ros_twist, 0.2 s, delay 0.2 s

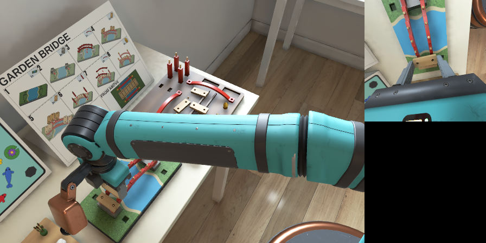R 714 51 92, 1 0 -100, -97 24 -1, 58. Camera 427 311 786, 22 -58 -79, -94 -35 -1

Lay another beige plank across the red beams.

twist: {linear: {x: 0.000, y: 0.000, z: -0.031}, angular: {x: 0.00, y: 0.00, z: 0.00}}
gripper: {position: 0.046}
